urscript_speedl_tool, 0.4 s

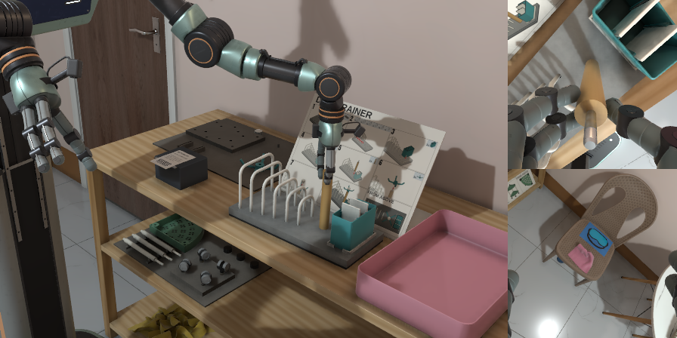R -264 376 804, 48 75 -44, -10 -45 -89, 126, tips 0 -75 146, 12 74 147, -12 74 147. L 187 649 1322, 0 100 0, 2 0 -100, 16, tips 0 18 145, 12 -18 146, -12 -12 146. Base. Camera 1606, 1 43 90, 100 -1 0

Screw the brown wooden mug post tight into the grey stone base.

speedl(in_tool([-0.001, -0.001, 0.000, 0.00, 0.00, 0.00]), a=5) # right
rq_move(0) # right
set_thumb([0.000, 0.000, 0.000]) # right
set_index([0.000, 0.000, 0.000]) # right
set_middle([0.000, 0.000, 0.000]) # right
speedl(in_tool([0.000, 0.001, 0.001, -0.01, 0.01, 2.02]), a=5) # left
rq_move(255) # left
set_thumb([0.000, -0.004, 0.000]) # left
set_index([0.000, 0.005, -0.001]) # left
set_middle([0.000, 0.003, 0.000]) # left
set_base([0.000, 0.000, 0.000])
